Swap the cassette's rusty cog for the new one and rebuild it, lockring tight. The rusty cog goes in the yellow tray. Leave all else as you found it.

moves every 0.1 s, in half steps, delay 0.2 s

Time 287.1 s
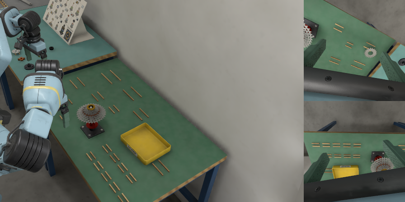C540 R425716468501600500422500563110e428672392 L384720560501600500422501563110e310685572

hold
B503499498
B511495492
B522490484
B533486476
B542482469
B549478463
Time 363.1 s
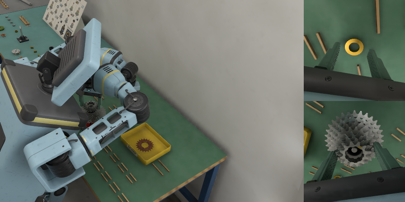C540 R444760537500600500401500512075e500708482 L487794587500600500597500522056e416726611

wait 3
R500500500
R500504500
R500506500
R500504500
hold
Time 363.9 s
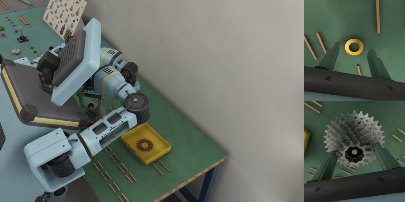C540 R444762537500600500401500512075e500709482 L487794587500600500597500522056e416726611

hold
R500506500
R500512500
R500514500
R500516500
R500516500499502498500
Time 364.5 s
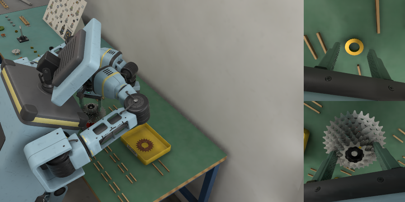C540 R444763537500600500401500512075e500710482 L487794587500600500597500522056e416726611

hold
hold
hold
L500498500
R500502500500500500510 L500500500500500500492
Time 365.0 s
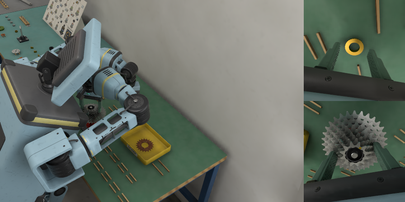C540 R444765537500600500401500513075e500711483 L487794587500600500597500522056e416726611

L500506500
L498514501
L498516501
L500516500
L500510500
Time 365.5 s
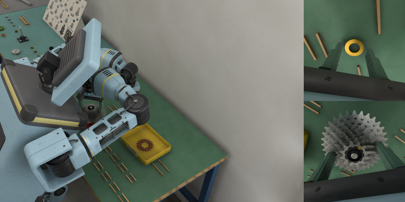C540 R444765537500600500401500513085e500711483 L487795587500600500597500522048e416726611

L500504500
hold
hold
L500500500500500500478
hold
hold
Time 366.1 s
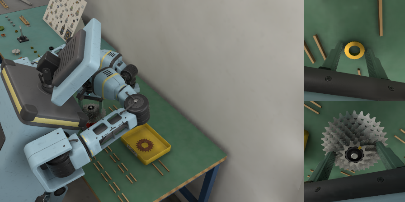C540 R444765537500600500401500513085e500711483 L487797587500600500597500522048e416727611

hold
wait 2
R500482500 L500482500
R502460499 L500462500
R505446494 L498446497
R514446485 L491442492500502500500
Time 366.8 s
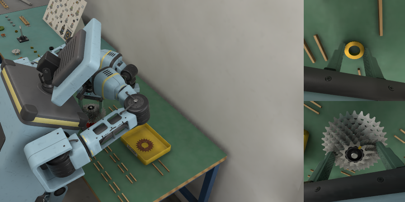C540 R444764537500600500401500513085e500711483 L487796587500600500597500522037e416727611

R531460472e521480462 L483440480500504500500
R551480454e537490440 L472442466500508500500
R569492436e550504417 L458436447500512500500
R583496420498498501500e553512400 L442432433498516501500
R589496416e550516387 L435428426500518503500
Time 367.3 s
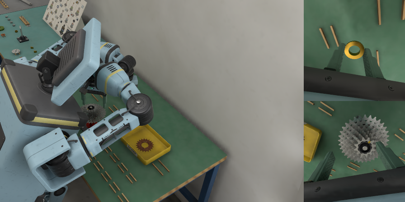C540 R451753531501600500401501513085e504705474 L483780582501600500598499519037e413719612

R589496416500500500500e541518384 L432428423500518503500
R581496422e528516391 L430434417498520501500
R573498430 L425444414498520501500
R561498442 L424456412500520503500e505458484
R554498449 L428464414500520503500
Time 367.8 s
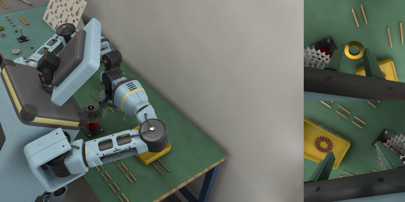C540 R475751509500600500401500512085e516709444 L467761562501600500600499503037e408708612

R544498459 L436476425498518501500
R536498468 L448490441498514501500
R526498478 L466512461498510501500
R516500485500500500500 L479532476500506500500
R508500494 L490532487
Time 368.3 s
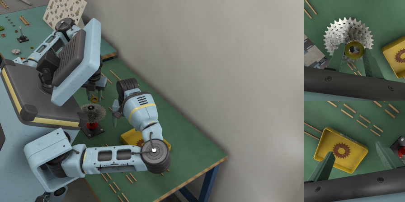C540 R489751496500600500401500512085e518713426 L449753541501600500599499486037e411700608

R503500498 L498522494
L500512500
hold
hold
hold
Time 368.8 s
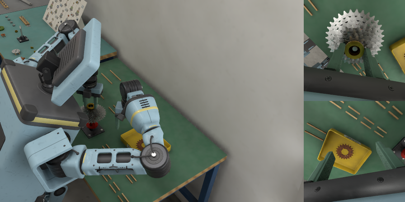C540 R491751494500600500401500512085e518714423 L446759538501600500599499483037e414702607

L502500499
hold
L502500499
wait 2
L500502500
L500504500
L500506500
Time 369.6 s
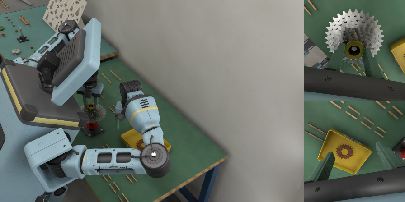C540 R491751494500600500401500512085e518714424 L446759537501600500599499483037e414702607

hold
hold
L502502499500524500500
L502502499498550501500
L502502499498576501500e506514501
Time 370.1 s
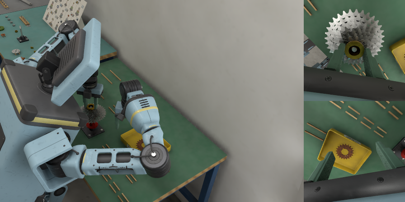C540 R491751494500600500401500512085e518714424 L446760537501600500599499483037e414702607

L502502499498596501500
L502502499498606501500
L502500499498606501500
L502500499498606501500e508522501
L502500499498606501500
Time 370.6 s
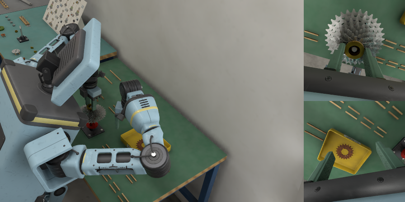C540 R491751494500600500401500512085e518714424 L446760538500600500562500421037e416707608

L502500499497606500500
L502500499497608500500e506522501
L500500497497608500500
L500500497497606502500
L500500497497606502500
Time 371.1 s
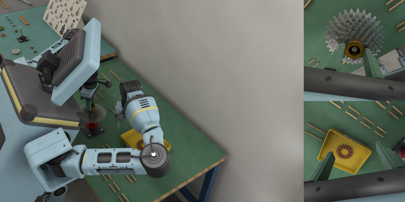C540 R491751494500600500401500512085e518714424 L446760538500600501468501405037e418713608

L500500497497606502500e506524501
L500500497497606502500e503514500
L500500497496606505500e498496501
L500500497498606504500e500498500
L500500497498606504500e503508500
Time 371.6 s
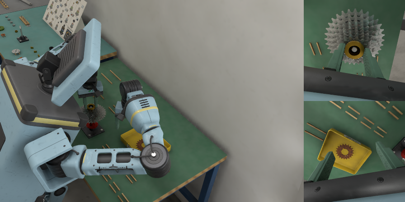C540 R491751494500600500401500512085e518714424 L446760538501600501403502475037e420719608

L500500497498606504500e500496500
L500500497498606504500e500494500
L500500497500606503500
L500500497498606501500e502500499
L500500497498606501500e499490498
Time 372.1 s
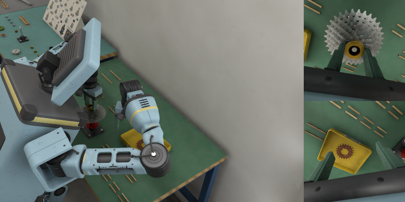C540 R491751494500600500401500512085e518714424 L446760538500600500426500567037e419718608

L500500497498606501500
L500500497498606501500e505508496
L500500497498606501500e499488498
L500500497498604501500e498496501
L500500497498598501500
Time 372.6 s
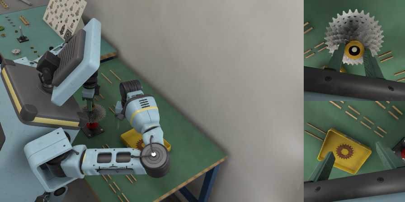C540 R491751494500600500401500512085e518714424 L446760538500600501517499599037e420719608

L500500497497562502500
L500500497497522502500
hold
hold
L500500497498496501510e498496501
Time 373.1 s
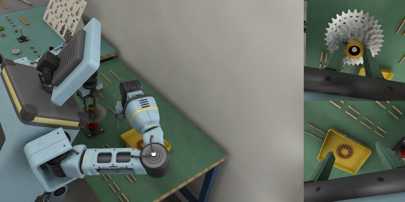C540 R491751494500600500401500512085e518714424 L446760538501600501574499567037e420720607

L500500497498486501509e497488500
L500500500498452501500
L500500500500414500500
L498500501500398500500
L500500500500396500500e491476502
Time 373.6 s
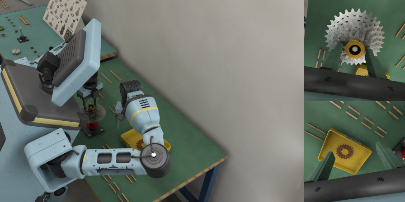C540 R491751494500600500401500512085e518714424 L446760537501600500562499578046e420719608

L500500500500394500500
L500500500502394499500
L500500500503394500500e494476499
L500500500500394500500
L500500500502394499500
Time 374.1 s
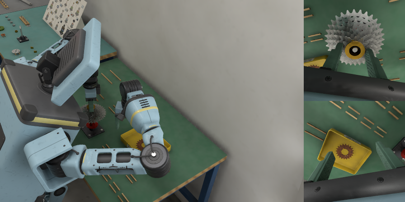C540 R491751494500600500401500512085e518714424 L446760537500600500469500595046e418713608

L498500501502394499500e492474496
L500500500502396499500
L500500500500394500500
L500498500500394500500e489474498
L500500500502394499500
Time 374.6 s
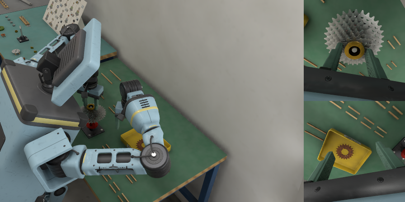C540 R491751494500600500401500512085e518714424 L446760537500600500403500525046e416706607

L500500500502394499500
L500500500502396499500e491472494
L501500502502394499500
L500500500502394499500
L500500500502394499500e490472493
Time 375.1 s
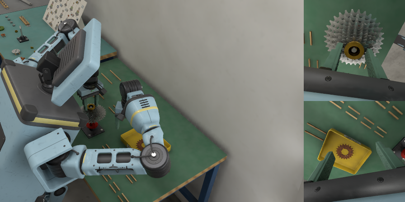C540 R491751494500600500401500512085e518714424 L446760537500600500426500432046e413700606

L500500500502394499500
L500498500502394499500
L500498500500396500500e489468488
L501500502500394500500
L500500500502400499500
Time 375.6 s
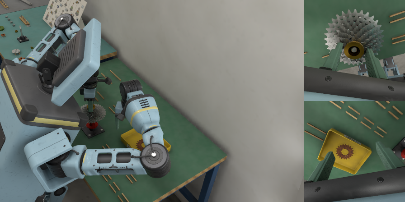C540 R491751494500600500401500512085e518714424 L446760537500600500518500402046e411692604

L500500500502434499500
L500500500500468500479e500502500
L500500500500486500500e505514506
L500500500500500500500e509524508
L502500499500544500500e512534513
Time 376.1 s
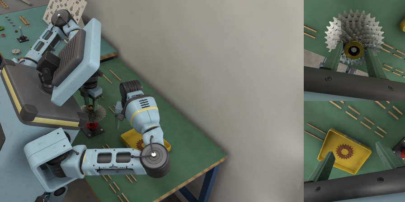C540 R491751494500600500401500512085e518714424 L446760537500600500578500437044e409687602

L502500499498588501500
L502500499498606501500
L502500499498610501500e510528510
L502500499497612500500
L500500500497612500500
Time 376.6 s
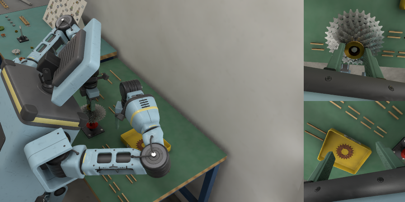C540 R491751494500600500401500512085e518714424 L446760537500600500538500407038e412696605

L500500500497610500500e506526505
L502500499497610502500
L500500497497610502500
L502500499497608502500e508526504
L500500500497608502500e501514504
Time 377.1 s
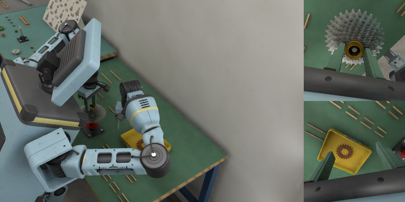C540 R491751494500600500401500512085e518714424 L446760537500600501439501421038e415703607

L500500500497606502500e501514504
L500500500497606502500e504518502
L502500499498608504500
L502500499498610504500e508522501
L502500499498610504500
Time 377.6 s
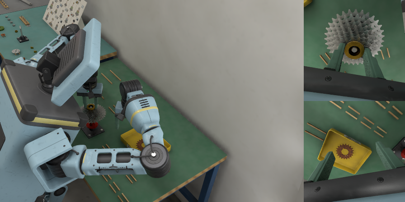C540 R491751494500600500401500512085e518714424 L446760537501600501401501510038e416708608

L502500499500610503500
L502500499500610503500e512524496
L502500499500610503500
L502500499501610502500e512518499
L502500499500610500500
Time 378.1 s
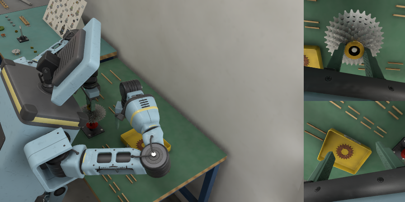C540 R491751494500600500401500512085e518714424 L446760538500600500458500591038e418715608

L500500497500610500500
L500500497498610501500e508518497
L500500497498604501500
L500500497498568501500
L500500497498526501500
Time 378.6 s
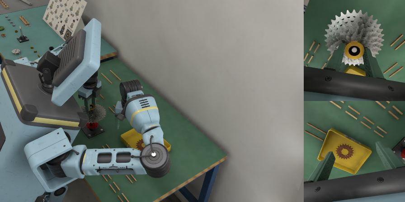C540 R491751494500600500401500512085e518714424 L446760538500600500557500582038e420721608

hold
hold
L500500497498496501510
L500500497498488501509
L500500497500450500500
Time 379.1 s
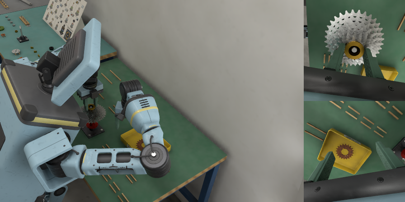C540 R491751494500600500401500512085e518714424 L446760538500600501579499561038e421723607

L500500500500412500500e492480503
L500500500500396500500
L500500500502394499500
L500500500502392499500e494478502
L500500500502392499500
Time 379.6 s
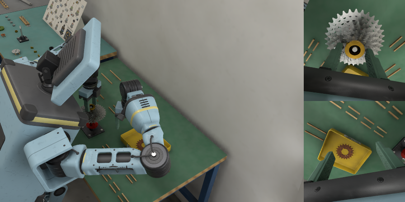C540 R491750494500600500401500512085e518713423 L446760537500600500535500594047e420719607

L500500500500392500500e491478502
L500500500500394500500
L500500500502394499500
L500498500502392499500e492474499
L500500500502392499500
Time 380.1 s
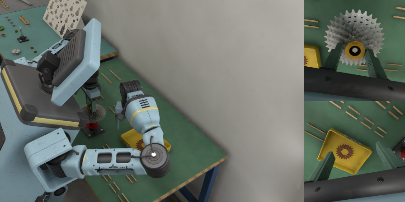C540 R491751494500600500401500512085e518714424 L446760537500600500438500579047e418714608

L498500501502392499500e490472497
L500500500502394499500
L500500500502394499500
L500500500500392500500e489474498
L500500500502392499500
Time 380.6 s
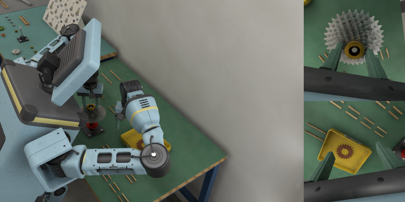C540 R491751494500600500401500512085e518714424 L446760537500600500401500489047e416707607

L500500500502394499500
L500500500502394499500
L501500502502392499500e490470493
L500500500502392499500
L500498500502394499500
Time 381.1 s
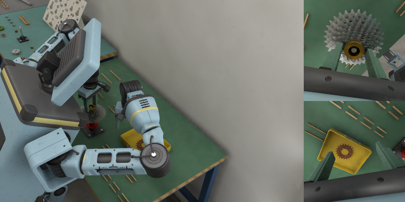C540 R491751494500600500401500512085e518714424 L446760537500600500456500410047e414700606

L500500500502394499500
L500500500502392499500e488468491
L500500500502398499500
L500500500500432500500
L500500500500468500479e500504503
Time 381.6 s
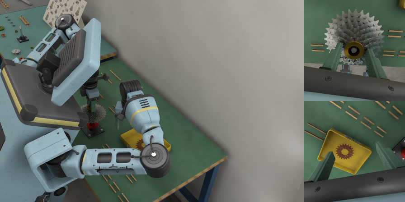C540 R491751494500600500401500512085e518714424 L446760537500600500554500416047e411692604

L500500500500486500500
L500500500500500500500
L502500499500544500500
L502500499497588500500
L502500499497606500500e508530511
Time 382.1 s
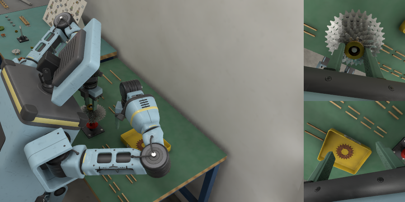C540 R491751494500600500401500512085e518714424 L446760537500600500578500438038e411691604

L502500499498610501500
L502500499497610500500e508526507
L502500499497612500500
L502500499496610501500
L502500499497610502500e506526508
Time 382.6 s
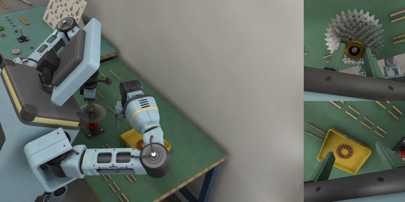C540 R491751494500600500401500512085e518714424 L446760537500600501496501400038e413698606

L502500499497610502500
L502500499497610502500
L502500499495610504500e506528505
L502500499495610504500
L502500499497610502500
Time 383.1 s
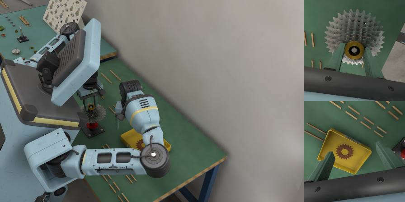C540 R491751494500600500401500512085e518714424 L446760537501600501412501453038e416706607

L502500499500610503500e510522500
L502500499500610503500
L502500499500610503500
L502500499500610503500e510522497
L502500499500610503500
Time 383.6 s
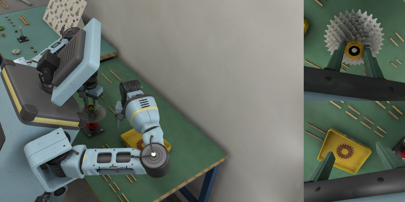C540 R491751494500600500401500512085e518714424 L446760538501600500415501552038e417713608

L502500499500610503500
L502500499498610501500e509522496
L500500497498610501500
L500500497497610500500e506516495
L500500497497610500500
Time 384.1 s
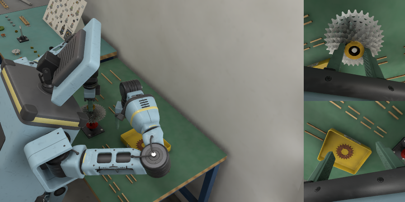C540 R491751494500600500401500512085e518714424 L446761538500600500501500600038e420719608

L500498497498602501500
L500498497498564501500
hold
hold
hold
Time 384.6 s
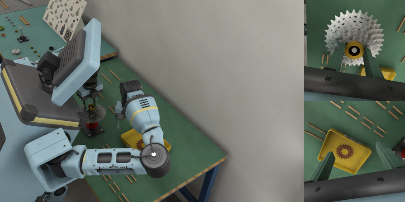C540 R491751494500600500401500512085e518714424 L446761538501600501579499562038e422724607

L500498497498498501510e495488504
L500498497498488501509e492474503
L502500499498450501500e488464504
L500502500500412500500
L498500501500396500500
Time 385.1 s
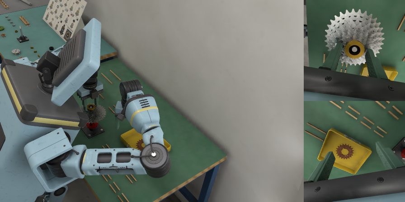C540 R491751494500600500401500512085e518714424 L446760537501600501577499563047e421721607

L498500501500394500500e490478503
L500500500502392499500
L500500500502392499500
L500500500502392499500e492472499
L500500500502394499500
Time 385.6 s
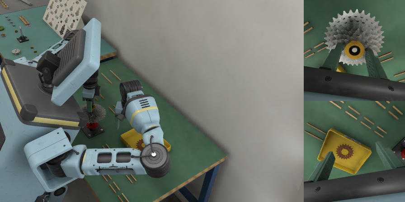C540 R491751494500600500401500512085e518714423 L446760537500600500495500600047e418714608

L500500500502394499500
L500500500500392500500
L500498500500392500500
L500500500502394499500
L500500500502394499500
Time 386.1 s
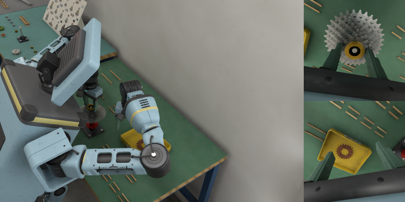C540 R491751494500600500401500512085e518714424 L446761537500600500413500549047e416709608

L500500500502392499500
L500500500502392499500
L500500500502394499500e490474497
L500500500502394499500
L500500500502392499500e490468493
